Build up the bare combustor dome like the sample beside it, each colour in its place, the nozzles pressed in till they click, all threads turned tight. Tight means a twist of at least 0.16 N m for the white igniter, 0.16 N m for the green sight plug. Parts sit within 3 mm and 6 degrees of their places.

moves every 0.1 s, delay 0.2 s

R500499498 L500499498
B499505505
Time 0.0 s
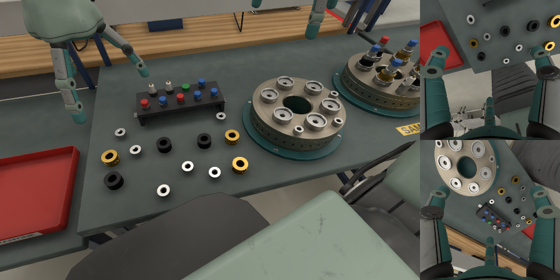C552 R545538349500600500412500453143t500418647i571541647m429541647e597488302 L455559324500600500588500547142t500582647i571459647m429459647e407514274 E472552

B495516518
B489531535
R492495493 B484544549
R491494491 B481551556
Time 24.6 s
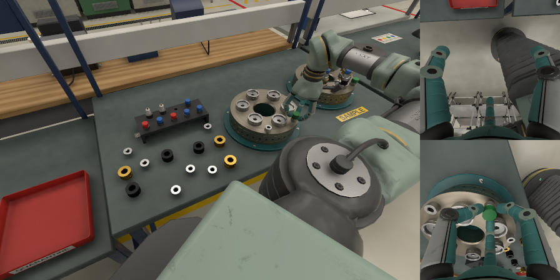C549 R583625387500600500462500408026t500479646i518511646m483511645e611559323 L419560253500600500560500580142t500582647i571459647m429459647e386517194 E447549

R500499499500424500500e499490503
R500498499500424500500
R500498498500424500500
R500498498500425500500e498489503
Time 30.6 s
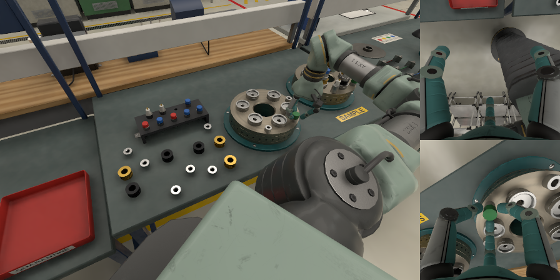C549 R583625387500600500405500531031t500477646i520512646m480512646e611567322 L419560253500600500560500580142t500582647i571459647m429459647e385518194 E447549

R500498499500425500500
R500498499500424500500
R500499499500424500500e499486503
R500499498500424500500
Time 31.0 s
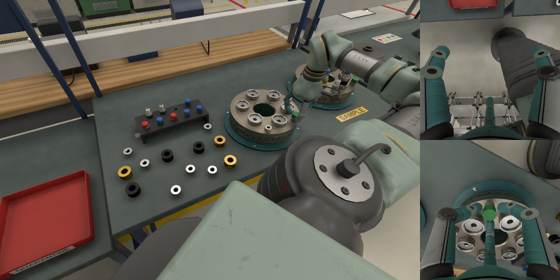C549 R583625387500600499414500449032t500476646i521512646m479512647e611561323 L419560253500600500560500580142t500582647i571459647m429459647e385518194 E447549

R500498498500425501500
R501498498500425501500e500487501
R501498499500425501500
R500498499501425500500e499489501
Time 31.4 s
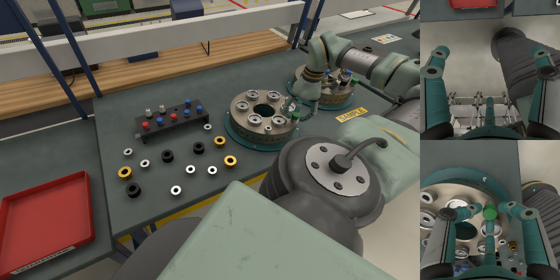C549 R583626387500600499482499402032t500476646i521512646m479512647e611557323 L419560253500600500560500580142t500582647i571459647m429459647e385519194 E447549

R500498499501424500500
R500498498501424500500e498489503
R501498498500424500500
R500498498500425500500e498493503
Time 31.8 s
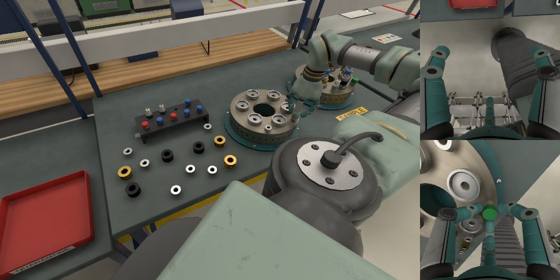C549 R583625388500600500562500422032t500476646i521512646m479512647e611552324 L419560253500600500560500580142t500582647i571459647m429459647e385518194 E447549

R500498499500425500500
R500499499500437500500
R500499499500460500500
R500499499500481500500
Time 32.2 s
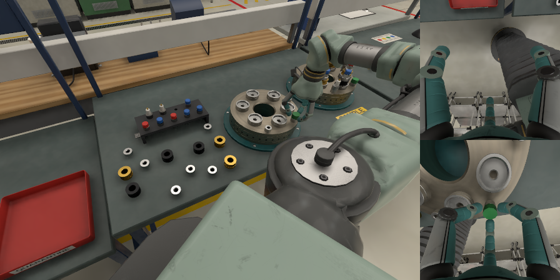C549 R583625387500600500600500495032t500476646i521512646m479512647e611549324 L419560253500600500560500580142t500582647i571459647m429459647e385518194 E447549

hold
hold
hold
R501498498500501500500t500503500i497498500m503498500
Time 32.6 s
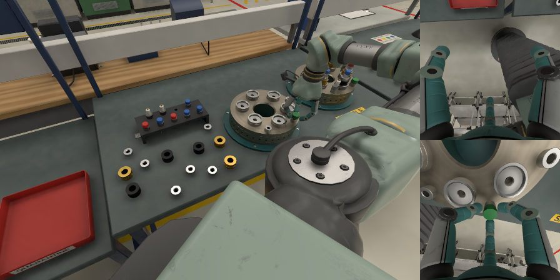C549 R583625388500600500598500520032t500476646i521512646m479512647e610549325 L419560253500600500560500580142t500582647i571459647m429459647e385519194 E447549

R501499498500502500500i496498500m504498500
R501499498500503500500t500504500m504498500
R500499498500504500500t500504501i496498500m504497500
R500498498500507500500i496498500m504497500
R500498498500514500500t500498500i501500500m504497500
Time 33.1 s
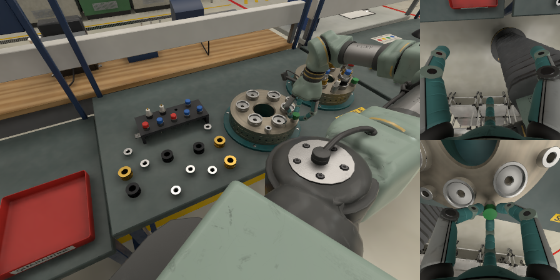C549 R584625387500600500598500518025t500479646i518510647m483510647e610549324 L419560253500600500560500580142t500582647i571459647m429459647e385519194 E447549

R501499499500533500500t500507496i490494495m509494495e500509501
R500499499500553500500t500516492i480489488m518489488
R500499499501568500500t500517492i479489488m518489488
R500498499501575500500i482490490m517490490e501512500
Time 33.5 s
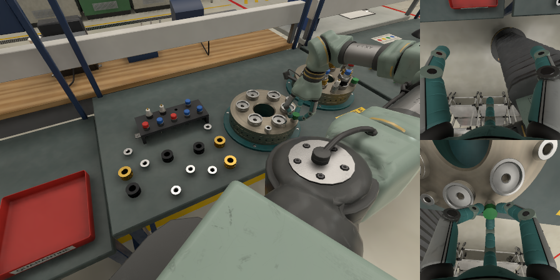C549 R584625387500600499600500496022t500480646i517509646m486509647e611550324 L419560253500600500560500580142t500582647i571459647m429459647e385519194 E447549

R501498499501577500500t500515493
R501498499500578500500t500516493i481489489m518489489e501513500
R501498499500578500500t500518491i478487486m520488486
R501498499500579500500t500520490i476486485m523486485e499514501
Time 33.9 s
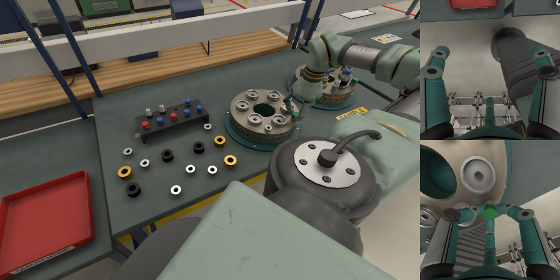C549 R583625387500600500565500424021t500481646i516509646m486508646e611554324 L419560253500600500560500580142t500582647i571459647m429459647e385518194 E447549

R501498499500579500500t500521489i475485483m524486483
R502498498500578500500e499516501
R502498498500578500500
R502498498500578500500e499516500
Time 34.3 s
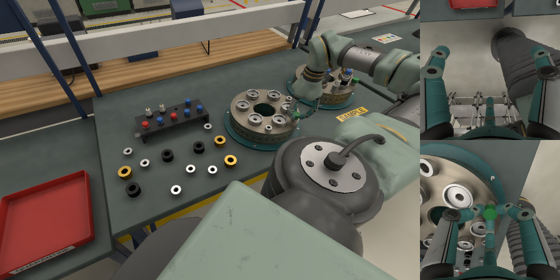C549 R583625387500600500482500402020t500481646i516510646m486508646e612557323 L419559253500600500560500580142t500582647i571459647m429459647e386518194 E447549

R502498498500578500500
R502498497500578500500i476484484m524485483e498517501
R501498497499578500500
R501498497499579500500e497518501
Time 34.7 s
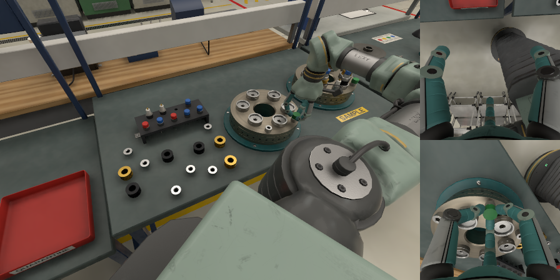C549 R583625388500600500413500451020t500482646i516510646m486509646e612563322 L419560253500600500560500580142t500582647i571459647m429459647e385518194 E447549

R501498497499579500500
R501498497500579500500e496520501
R501498496500578500500
R501498496500575500500e495521501
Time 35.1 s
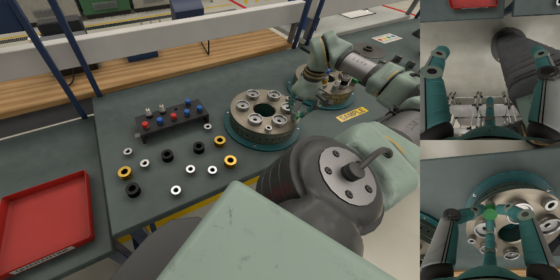C549 R583625388500600500407500536020t500482646i516510646m486509646e611569322 L419560253500600500560500580142t500582647i571459647m429459647e385518194 E447549

R500498497500563500500i476483483e495518501
R500498497500547500500
R500498497500528500500
R500498497500514500500
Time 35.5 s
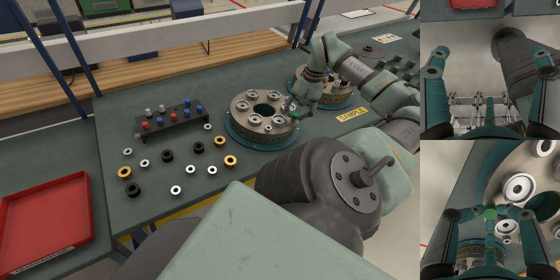C549 R584625387500600501461500592020t500482646i516510646m486509646e610575322 L419560253500600500560500580142t500582647i571459647m429459647e385518194 E447549

hold
hold
hold
hold
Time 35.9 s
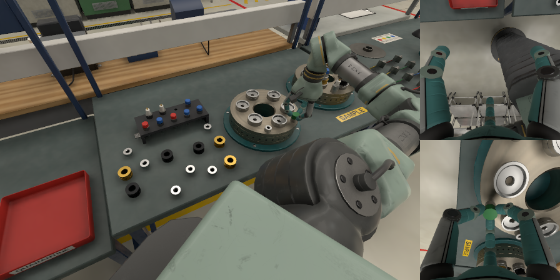C549 R584626388500600501478499598020t500482646i516510646m486509646e609576322 L419560253500600500560500580142t500582647i571459647m429459647e385518194 E447549

R500497497t500510495i487491493m513492493
R500496497t500499500i499500500m501500500
R500497497t500498500i501501500m499501500
R500498497500496500500t500497500i502501500m498501500
R499499497500477500500t500497500i503501499m497501499
R499499497500455500500e502489502
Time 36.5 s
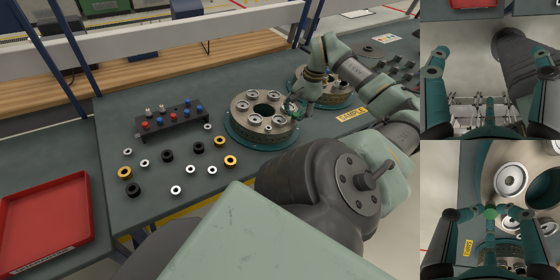C549 R584625387500600501478500598025t500480646i517512647m484510647e609576322 L419560253500600500560500580142t500582647i571459647m429459647e385518194 E447549

R499498498500437500500t500499500
R500498499500430500500
R500498499500428500500e502483502
R500498499500428500500
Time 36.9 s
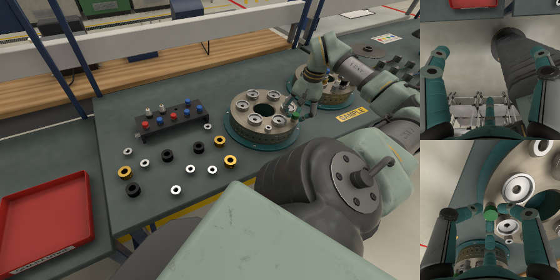C549 R583625387500600500435500576030t500477646i520512646m480511646e611571322 L419560253500600500560500580142t500582647i571459647m429459647e385518194 E447549

R500498498500427500500
R500498498500427500500m501500500e500484504
R500499498500427500500m499501500
R500498499500428500500
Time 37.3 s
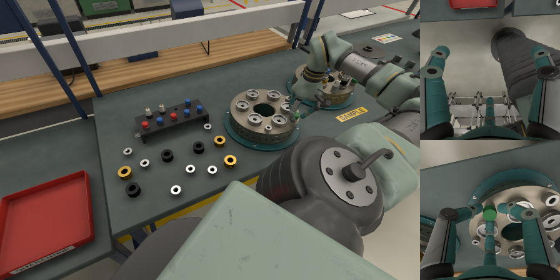C549 R583625387500600500400500504030t500477646i520512646m481511646e611565322 L419560253500600500560500580142t500582647i571459647m429459647e385518194 E447549

R500498499500427500500e499484504
R500498499500427500500t500499500
R500499498500427500500m499500500e499487503
R500498498500428500500i501500501
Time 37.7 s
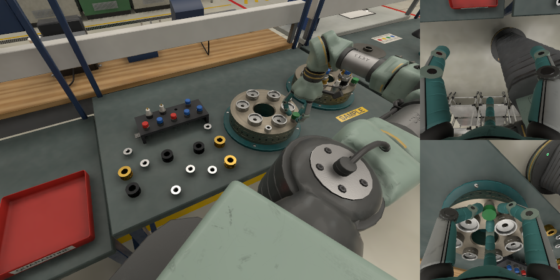C549 R583625387500600500429500430031t500477646i520512646m480512646e611560323 L419560253500600500560500580142t500582647i571459647m429459647e385518194 E447549

R500498498500428500500t500499501e499489502
R500498499500427500500
R500498499500427500500t500499500e498490503
R500499499500427500500
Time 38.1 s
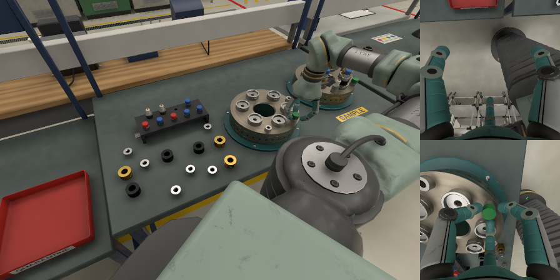C549 R583625387500600499503499400033t500476647i521513647m479512646e611555323 L419560253500600500560500580142t500582647i571459647m429459647e385518194 E447549

R500498498500427501500
R501498498500427501500e498491503
R501498498500427501500
R501499499500428500500
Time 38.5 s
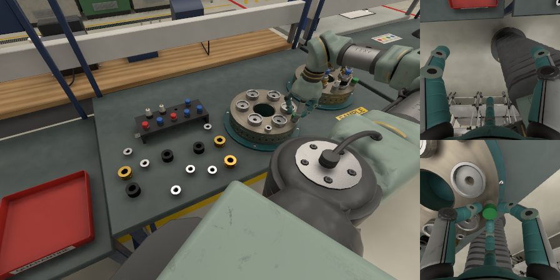C549 R583625387500600499575499434033t500475646i521512647m479512646e611551324 L419560253500600500560500580142t500582647i571459647m429459647e385518194 E447549

R500499499501427500500e498491502
R500499499500431500500
R500498498500450500500
R500498498500472500500
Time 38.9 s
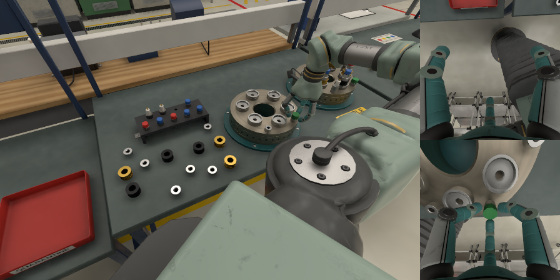C549 R583625387500600500599500510033t500475646i521512647m479512646e610548324 L419560253500600500560500580142t500582647i571459647m429459647e385518194 E447549

hold
hold
hold
hold
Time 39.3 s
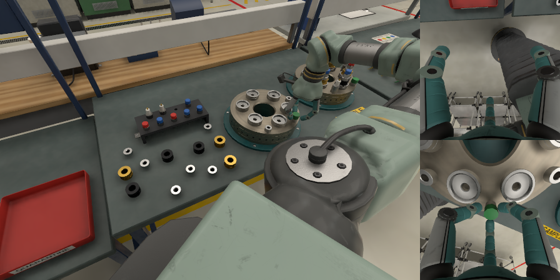C549 R583625387500600500590500543033t500475646i521512647m479512646e610547325 L419560253500600500560500580142t500582647i571459647m429459647e385518194 E447549

R501498500500502500500t500504500i495497500m504498500
hold
R501499500500503500500t500504500
R501499499500504500500t500504500m504498500
R500499499500507500500t500504500i500500499m504498500
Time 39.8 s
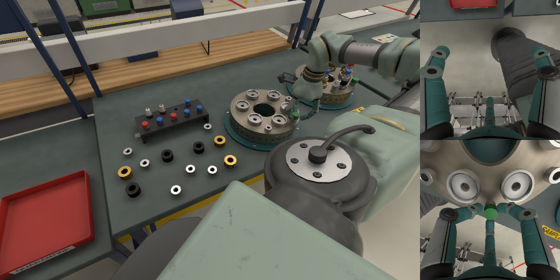C549 R583625387500600500591500542026t500479646i518511647m482511646e610547325 L419560253500600500560500580142t500582647i571459647m429459647e385518194 E447549

R500499499500514500500t500499500m501499500e500507501
R500499499500533500500t500507496i488494494m509494495
R500499499501553500500t500514493i480489490m516489490
R500499499501568500500t500515493i480489489m517489489e501510500
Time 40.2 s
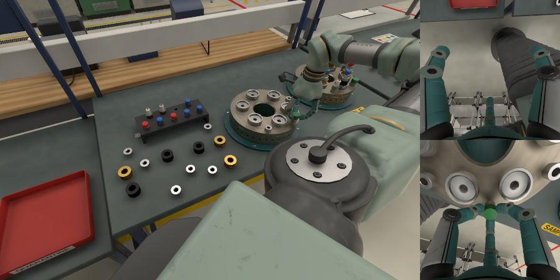C549 R584625388500600500595500532025t500479647i518510646m484510647e610548325 L419560253500600500560500580142t500582647i571459647m429459647e385518194 E447549

R500498498500575500500i482490490
R500498498500577500500t500515493i481489490m518489489e501511499
R500498499500578500500t500517492i479488488m521487487
R500498499500578500500t500519490i476487485m523486484e501513500
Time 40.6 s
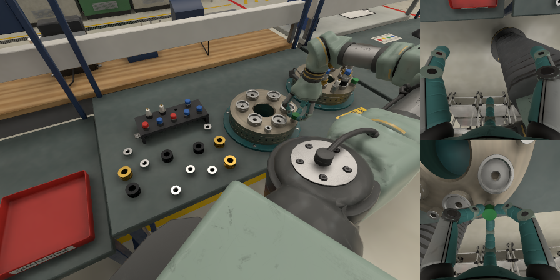C549 R583626387500600500592500460021t500481646i516509646m485509646e611552324 L419560253500600500560500580142t500582647i571459647m429459647e385519194 E447549

R500498499500578500500t500520489i475486484m524485483
R500498499500578500500e500514499
R501498499500578500500
R501498499500578500500e500515499
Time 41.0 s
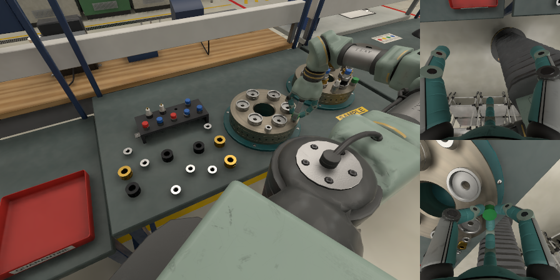C549 R583626388500600499528499404020t500481646i515509646m485510646e611555324 L419559253500600500560500580142t500582647i571459647m429459647e385518194 E447549

R501498499500578500500
R501498499500578500500e499516500
R501498499500578499500
R501498499500578499500e498519500
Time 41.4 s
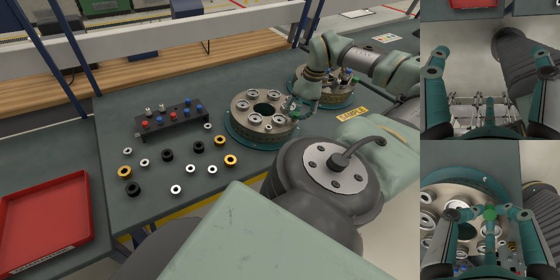C549 R583625388499600499444499417020t500482645i515509646m485510646e612559323 L419559253500600500560500580142t500582647i571459647m429459647e385518194 E447549

R501498499500578500500t500519490m524483483
R501498498500578500500
R501498498500577500500e498517499
R501498498500568500500
